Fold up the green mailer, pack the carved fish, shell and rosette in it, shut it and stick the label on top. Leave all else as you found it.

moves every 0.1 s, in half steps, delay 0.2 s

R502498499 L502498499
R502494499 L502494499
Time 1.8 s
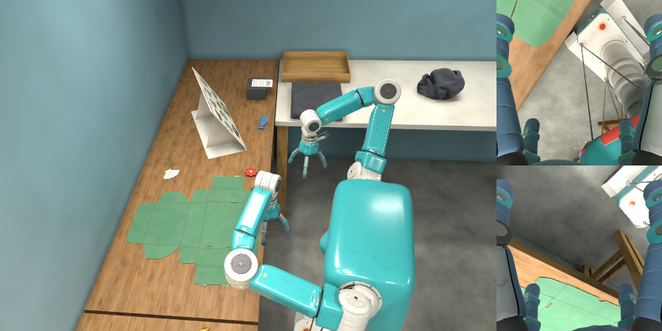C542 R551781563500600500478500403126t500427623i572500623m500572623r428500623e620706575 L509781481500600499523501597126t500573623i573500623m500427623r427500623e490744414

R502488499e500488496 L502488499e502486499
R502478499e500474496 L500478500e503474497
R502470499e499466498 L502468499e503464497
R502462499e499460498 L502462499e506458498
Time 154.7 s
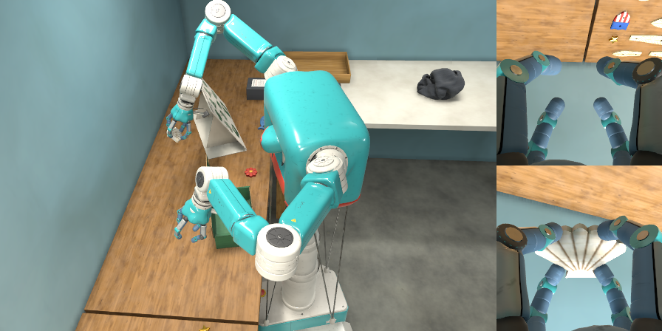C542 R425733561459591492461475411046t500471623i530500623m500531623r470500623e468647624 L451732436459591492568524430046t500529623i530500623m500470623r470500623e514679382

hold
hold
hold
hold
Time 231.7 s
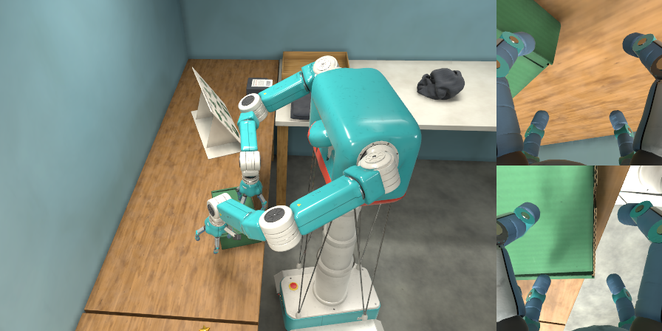C542 R493781515498600496579499439089t500448623i551500623m500551623r448500623e496726590 L461788478478596515520520404094t500554624i554500624m500446623r446500623e518707421

R470430578488550512500 L527382471498484505500t500490500i475500497m500525497r525500497e525422451
R468430580488554512500 L529382471498484505500t500499500i499500500m500501500r501500500e529422460
R470430580487554510500 L532382472500484504500i506500500m500494500r494500500e533428460
R470428580486554512500 L529382471500482504500e537432463
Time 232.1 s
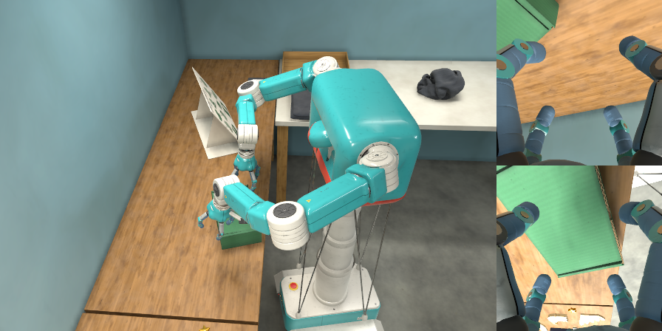C542 R486766532488599490551497414090t500448623i552500623m500551623r448500623e496721610 L466762472473595512530520407074t500548624i540500623m500461623r461500623e523690410

R470432580488554512500 L532390467498482505500e537440469
R468428578487554510500 L541404457497476508500r497500500e546444466
R468430578487554510500 L553426445497468508500
R470430580488556512500 L566452429498460512500m500499500
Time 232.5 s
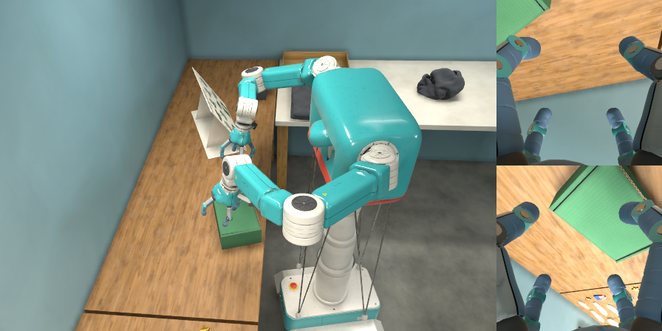C542 R479750550474596487512490401090t500448623i552500623m500551623r449500623e500715627 L473738464466594506543521412089t500552624i551500623m500449623r449500623e532676402

R470430580486554512500 L570474423497458514500
R470430578486554512500 L546488450497474508500
R472434572487550510500 L515496485
R480460545493532505500 L500498500500498500500
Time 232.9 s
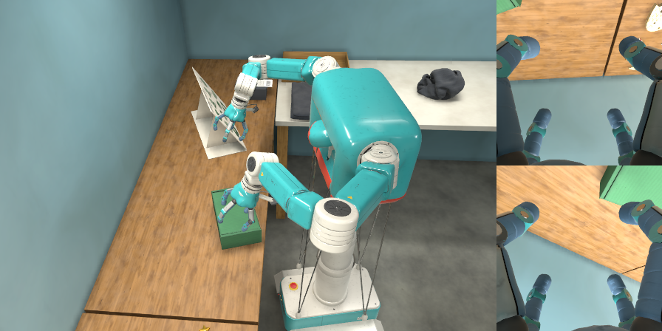C542 R472735568461592491472479406090t500448623i552500623m500552623r449500623e506708640 L486731450459591495563524426090t500552624i551500623m500449623r448500623e546671392

hold
R500496500 L502498499
hold
hold
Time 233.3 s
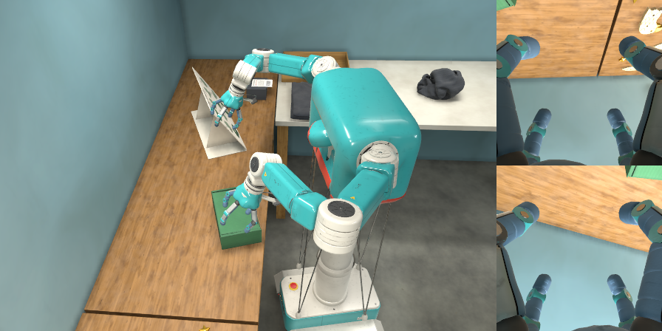C542 R469730573458590494460475412090t500448623i552500623m500552623r449500623e507706643 L486731449459591494563524426090t500552624i551500623m500449623r448500623e547671392

hold
hold
R502498499
hold
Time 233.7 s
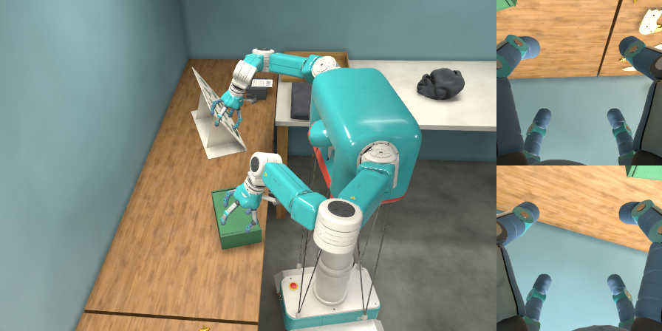C542 R469730574458590494460475412090t500448623i552500623m500552623r449500623e507705643 L486731450459591494563524426090t500552624i551500623m500449623r448500623e546671392

hold
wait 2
R500496500e498504501 Le501502502
Re497508499 Le503508503
Re495512498 L502496499e505514502
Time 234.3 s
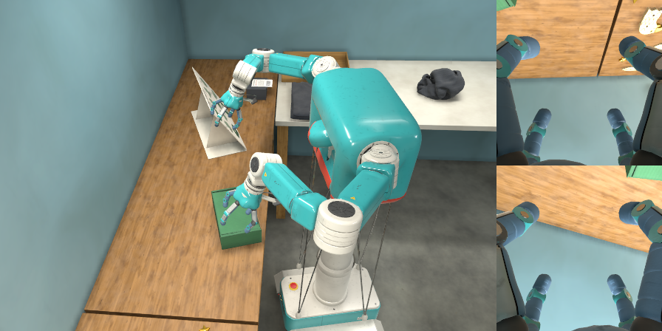C542 R469730573458590494460475412090t500448623i552500623m500552623r449500623e507706643 L486732450459591494563524426090t500552624i551500623m500449623r448500623e547672392

Re495514498 L502494499e505516502
Re494514496 Le505518502
Re494516496 Le505520502
Re493516494 Le505522502
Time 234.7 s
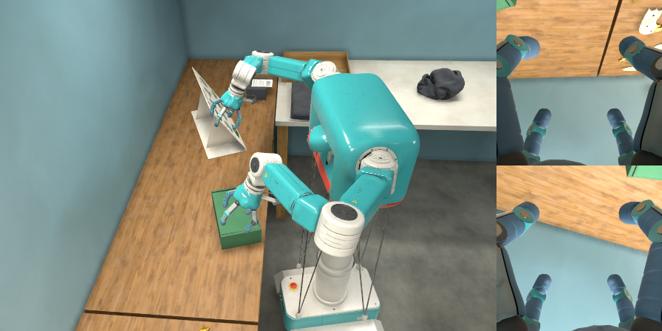C542 R469730574458590494460475412090t500448623i552500623m500552623r449500623e506709642 L486731450459591494563524426090t500552624i551500623m500449623r448500623e548675393

R502494499e493516494 Le503522503
Re493514494 Le503522503
Re494516496 Le503522503
R503498501e494518496 Le503522503
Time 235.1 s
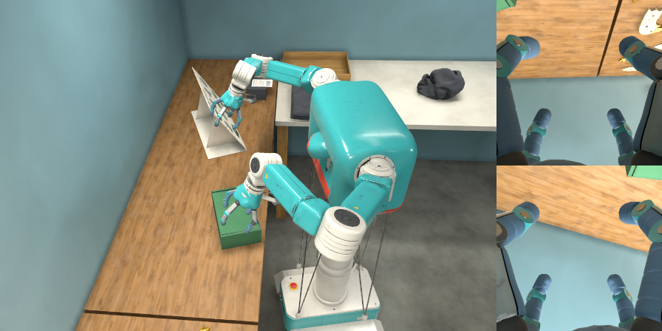C542 R469730573458590494460475412090t500448623i552500623m500552623r449500623e504712641 L486731450459591494563524426090t500552624i551500623m500449623r448500623e549680393

R502498499498500501500e493518494 Le503522503
Re493518494 L503498501e502524504
Re493516494 Le502524504
Re492516492 Le502524504
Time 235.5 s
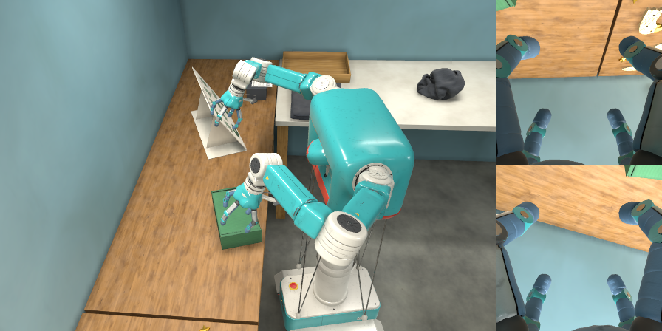C542 R469730573458590493460475412090t500448623i552500623m500552623r449500623e503716640 L486731450459591494563524426090t500552624i551500623m500449623r448500623e550685394

Re494516492 L502498499e502524506
R503498501 Le502518504
hold
Re498504496 L503498501e498504501
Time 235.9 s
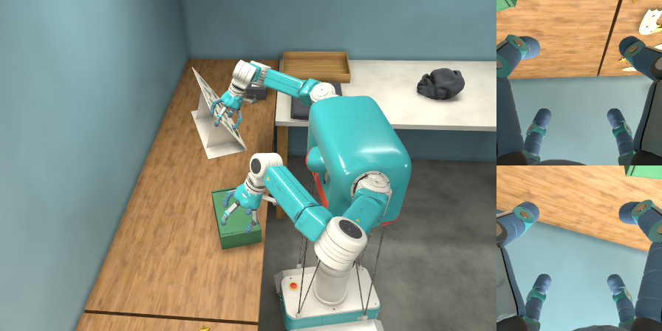C542 R469730573458590493460475412090t500448623i552500623m500552623r449500623e502719638 L486731450459591494563524426090t500552624i551500623m500449623r448500623e550690394

hold
hold
hold
hold
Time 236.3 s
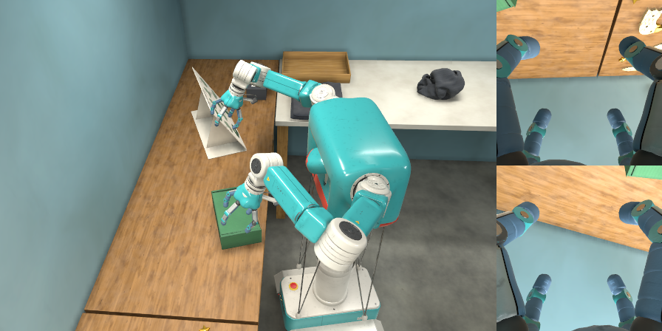C542 R469730574458590493460475412090t500448623i552500623m500552623r449500623e502719638 L486731450459591494563524427090t500552624i551500623m500449623r448500623e550690394

R506512550513498505500t500504500i496500500m500496500r503500500e534488544
R507524599524496512500t500512500i488500500m500488500r511500500e563492578
R511528619528496514500i488500500m500488500r511500500e579500586
R511528619530496514500t500508500i488500500m500488500r512500500
R509528615530496514500t500511500i488500500m500488500r512500500
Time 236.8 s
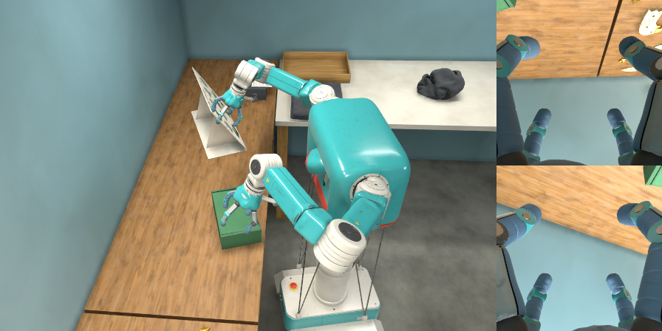C542 R469734588453588503463483409076t500455623i545500623m500545623r454500623e513718651 L486731450459591494563524426090t500552624i551500623m500449623r448500623e550690394

R508526614530496514500t500512500i488500500m500488500r512500500
R512528616529496512500t500512500i488500500m500488500r513500500
R512528616529496512500t500513500i488500500m500488500r513500500
R509528615530496514500t500504499i496500499m500496499r505500498
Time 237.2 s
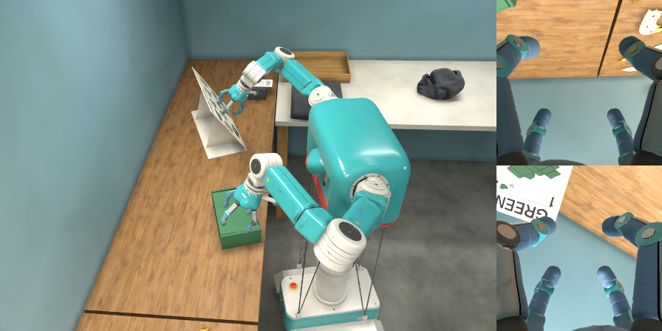C542 R471741614444580520467500406049t500469623i531500623m500531623r468500624e539712666 L486731450459591494563524426090t500552624i551500623m500449623r448500623e550691394

R509528615530494514500t500514494i480500492m500481492r520500491e614372472
R509528615530494514500t500503499i496500499m500496499r504500499
R509528615528496514500t500512496i484500494m500484494r516500494
R510530617527496513500t500497503i504500504m500505504r495500504
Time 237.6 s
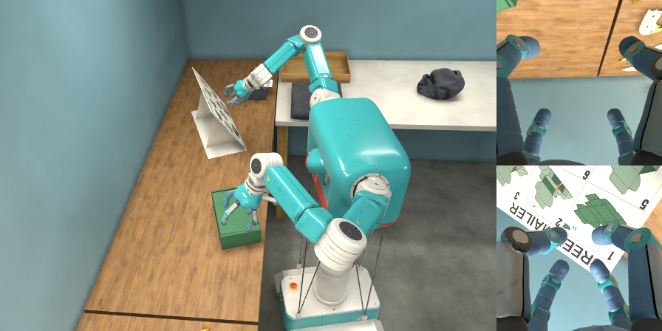C542 R472747640435568535470519407023t500481620i517500620m500517620r483500620e563687663 L486731450459591494563524427090t500552624i551500623m500449623r448500623e550690394

R508528618527496513500t500504499i493500498m500493498r507500498
R507528616530496514500t500512494i482500490m500482490r518500490
R509530615530496514500t500497502i506500503m500505503r494500503
R513530614530496514500i511500505m500511505
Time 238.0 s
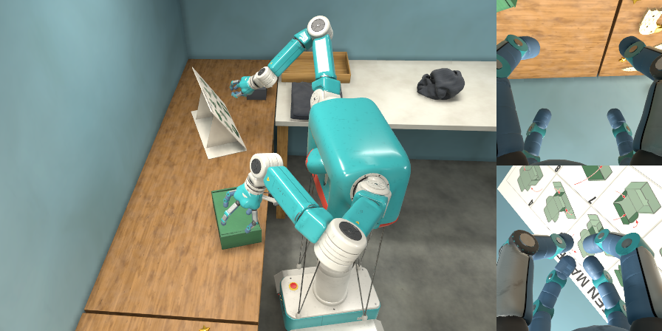C542 R474754666428553545470535411014t500485621i512500620m500513620r488500620e568683660 L486731450459591494563524426090t500552624i551500623m500449623r448500623e550690394

R518530610527494513500
R537534599523494508500r494500502
R558538586517494504500
R574540578513494501500
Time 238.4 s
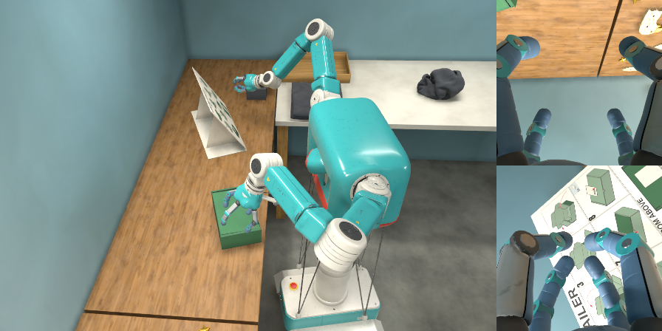C542 R477761691422536551469549419024t500481623i518500623m500518623r482500623e567688663 L486731450459591494563524426090t500552624i551500623m500449623r448500623e550690394

R584544571510494498500
R587546568508494499500
R587544568508492499500i501500500
R588546570509492496500
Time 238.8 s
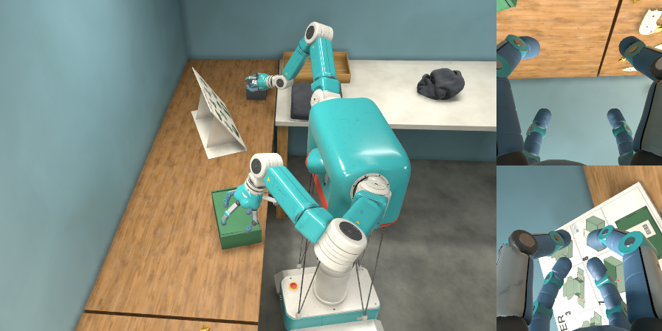C542 R494771708420531551472557422025t500481623i519500623m500520623r481500623e566691665 L486731450459591494563524427090t500552624i551500623m500449623r448500623e550690394

R588546570509494496500
R588544570508494499500
R588544570508494499500
R588546570510494498500
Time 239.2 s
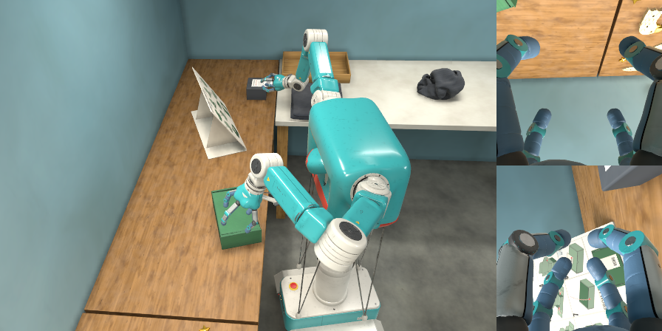C542 R513782723418529549478562425026t500481623i520500623m500520623r481500623e562702669 L486731450459591494563524426090t500552624i551500623m500449623r448500623e550690394

R583542565509496496500
R551524539506498498500
R516506513
hold
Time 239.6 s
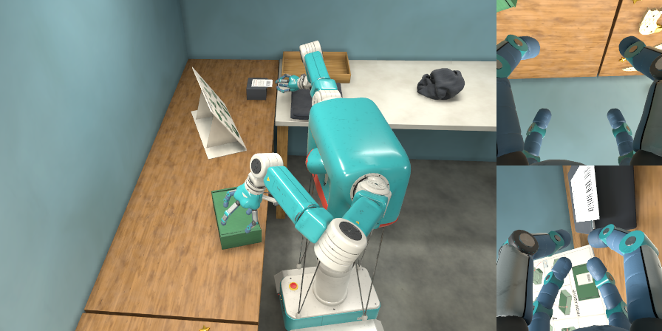C542 R532792738416528547483567428026t500481623i520500623m500520623r481500623e561718673 L486731450459591494563524426090t500552624i551500623m500449623r448500623e550690394

hold
hold
hold
R490508506
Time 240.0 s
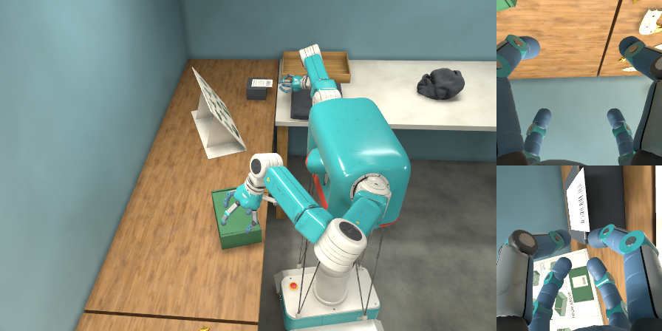C542 R532792738416528547482568429026t500481623i520500623m500520623r481500623e561719673 L486731450459591494563524427090t500552624i551500623m500449623r448500623e550690394

R478520516
R475524519
R475520519
R476512516
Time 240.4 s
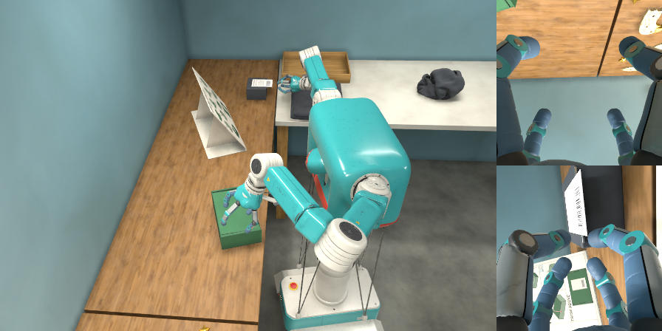C542 R529795741416528547482568429026t500481623i520500623m500520623r481500623e561723674 L486731450459591494563524426090t500552624i551500623m500449623r448500623e550690394

R478506514
R479502513
R479500511
R479498511
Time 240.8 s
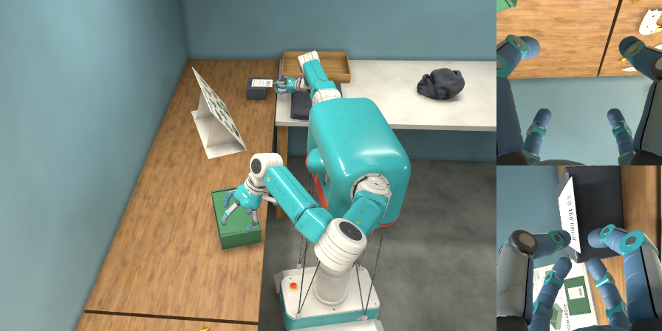C542 R524798744416527547482568429026t500481623i520500623m500520623r481500623e560728674 L486731450459591494563524426090t500552624i551500623m500449623r448500623e550690394

R479498511
R488498507
hold
hold
